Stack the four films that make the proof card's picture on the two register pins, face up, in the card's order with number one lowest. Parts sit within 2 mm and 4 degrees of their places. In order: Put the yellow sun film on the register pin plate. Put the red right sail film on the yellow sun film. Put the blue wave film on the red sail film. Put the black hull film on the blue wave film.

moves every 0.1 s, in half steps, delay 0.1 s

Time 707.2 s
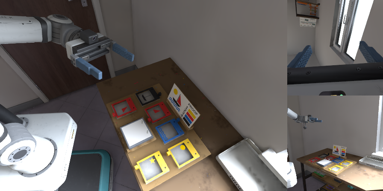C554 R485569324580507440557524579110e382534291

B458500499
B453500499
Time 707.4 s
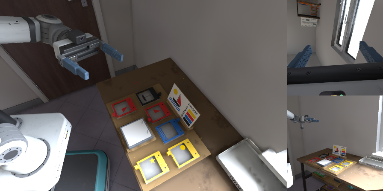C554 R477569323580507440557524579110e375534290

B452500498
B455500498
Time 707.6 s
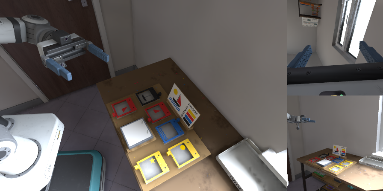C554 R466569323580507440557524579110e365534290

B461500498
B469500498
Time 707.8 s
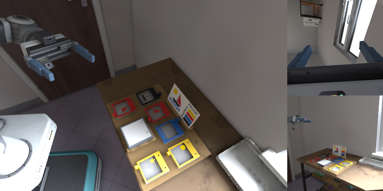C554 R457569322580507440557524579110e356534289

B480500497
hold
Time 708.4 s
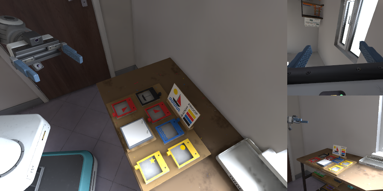C554 R450569322580507440557524579110e347534289

hold
R510516495510498499460 B500500500
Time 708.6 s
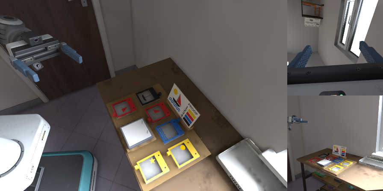C554 R450569322580507440557524579110e347534289

R522536491520496499460
R535556486532496500460
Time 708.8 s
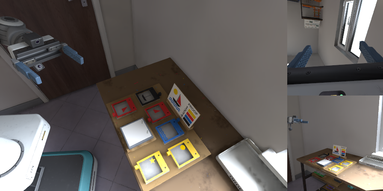C554 R452571321580510441556520580110e347534289

R545572481542496500500
R549582477550498499460
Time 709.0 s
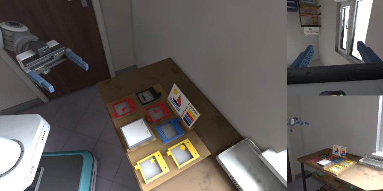C554 R456578319581517444555510583096e347534289

R549586475554502501460
R549588477556506501460
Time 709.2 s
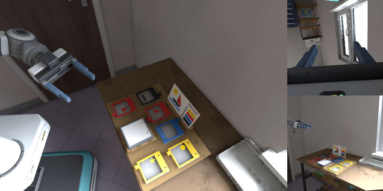C554 R461587317581527449555494583078e347534291

R549586477556508501460
R547584475556512501500
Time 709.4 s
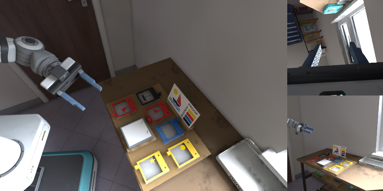C554 R467596314580537453557477579060e349534293

R545582475556514501500
R545580477556516501500
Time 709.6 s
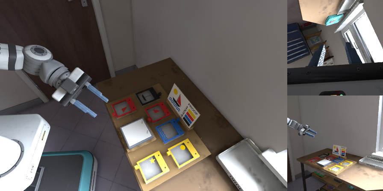C554 R472605311578547458561462569042e353534295

R545578477556518501500
R545578479556522501500
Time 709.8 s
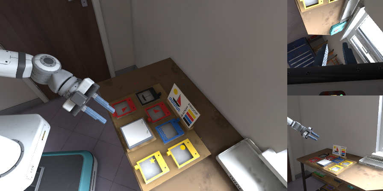C554 R477614309575555464565449556033e357534296

R543578480556522501500
R543574482556524499500
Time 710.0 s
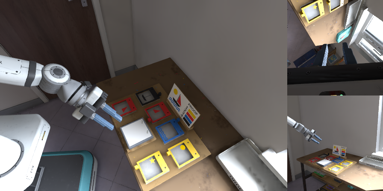C554 R481623307572563470569439539033e363535298

R543572482556526499500
R543572484556526501500
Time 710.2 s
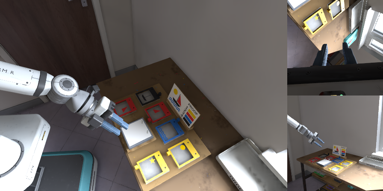C554 R486630305570568477572433518033e369536299

R543572484556526501500
R543568484556526501500
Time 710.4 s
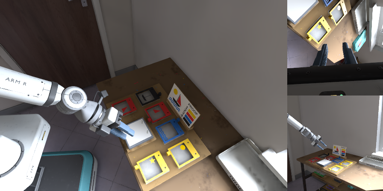C554 R491638303567572485573432497033e376538299

R543566486556526501500
R543564488558528501500
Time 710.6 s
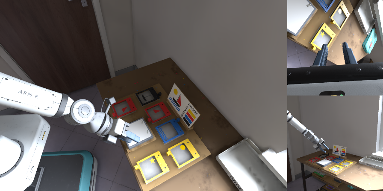C554 R495646301566575494572435476033e384540297

R543564490558528501500
R545562489556528501500
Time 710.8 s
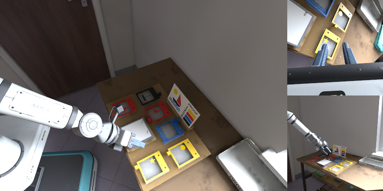C554 R500653300565576504569443455033e391543296

R546560491556528503500
R546558493558526503500
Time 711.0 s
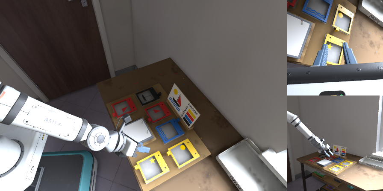C554 R505660299566575512563455437033e399547293

R544556495558524503500
R540550498552522501500
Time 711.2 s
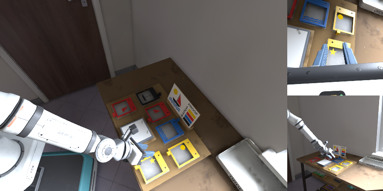C554 R510666298566572522557471424033e407552290

R534540498544520501500
R526530499534514500500
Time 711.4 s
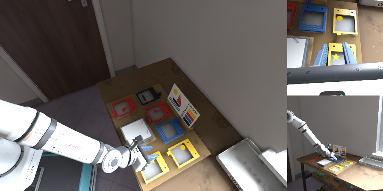C554 R514671298568568530551486415033e414557287

R518520501524510501500
R510510501514504501500
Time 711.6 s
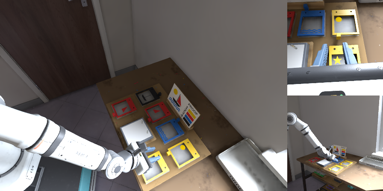C554 R516674298569564534547497412033e418561285

hold
hold
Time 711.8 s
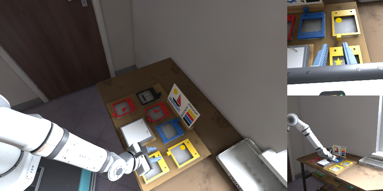C554 R517675298569563536546501411033e420563285

hold
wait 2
R514512503
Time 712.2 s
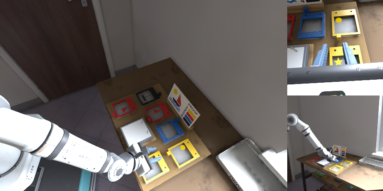C554 R517675298569563536546500411033e420563284

R530524506
R543534510500502500500
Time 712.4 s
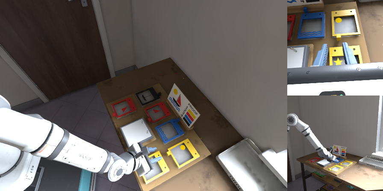C554 R518676298569563536546500411033e421564285

R545534511500502498500
R543534514
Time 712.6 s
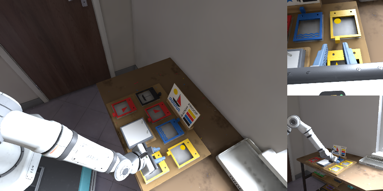C554 R522679299569563536546500411033e425568285

R541532514
R533526512
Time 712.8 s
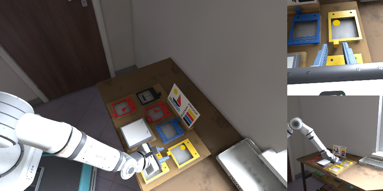C554 R527683301569563535545500411033e429572286

R523518509
R510508503
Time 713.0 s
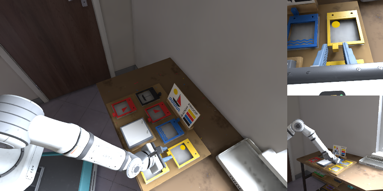C554 R531686302569563535545500411033e432576287

R502502502
hold
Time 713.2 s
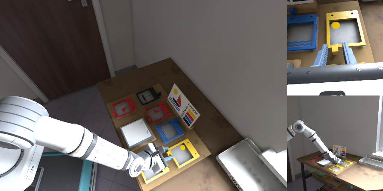C554 R532688303569563535545500411033e433577287

hold
R500500500500500500467
hold
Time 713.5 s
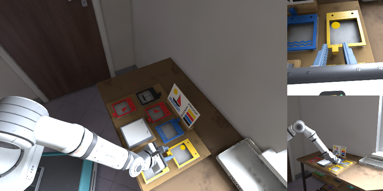C554 R532687303570563535545500411033e433577287

hold
hold
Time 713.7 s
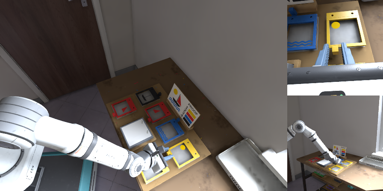C554 R532688303569563535545500411023e433577287

hold
hold
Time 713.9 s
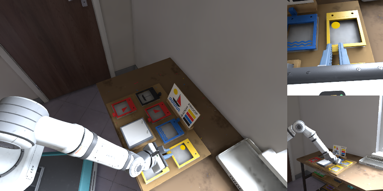C554 R532688303569563535545500411013e433577287

hold
hold
R500480500
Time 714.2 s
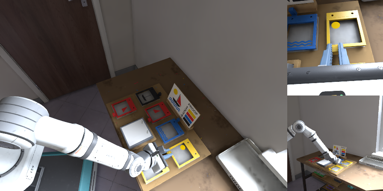C554 R532688303569563535545500411013e433577287

R496460500
R482444505
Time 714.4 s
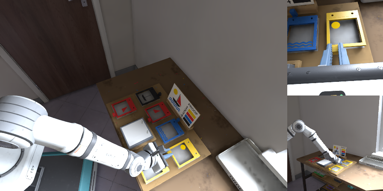C554 R532685303569563535545500411013e432577287

R465438514
R439444526
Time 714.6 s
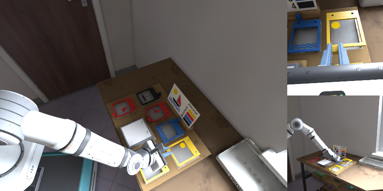C554 R530679303570563535545500411013e429572287

R416458535
R404478540
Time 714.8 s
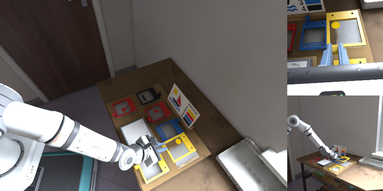C554 R523673307570563535545500411013e424566289

R400492542
R398500544
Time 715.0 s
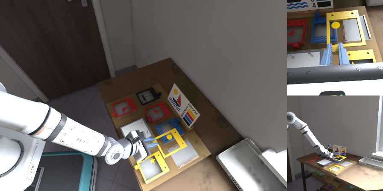C554 R512671311570562535545500411013e417560291

R396500544
R396500542
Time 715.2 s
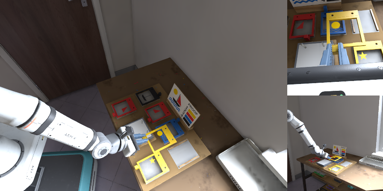C554 R502671315570562535545500411013e412556294

R398502542
R406502539
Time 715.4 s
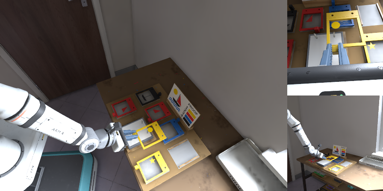C554 R490671320570562535545500411013e407552296

R416502535
R433500528
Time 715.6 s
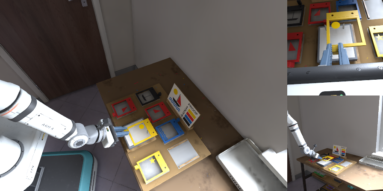C554 R481671324570562535545500411013e403549299

R453500521
R477504511
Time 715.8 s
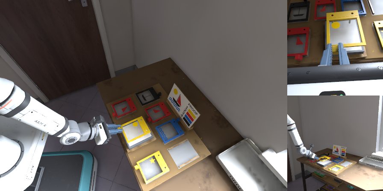C554 R474671326570562535545500411013e400547301

R492510502
hold
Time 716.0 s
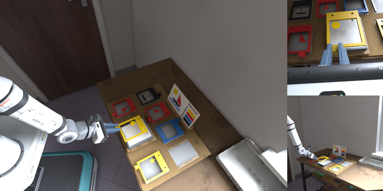C554 R472672327570562535545500411013e399547301

hold
hold
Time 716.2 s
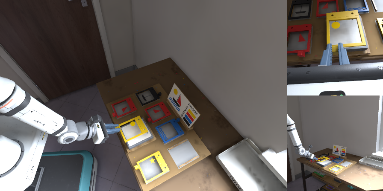C554 R472673327570563535545500411013e400548302

R510496499
R520492497
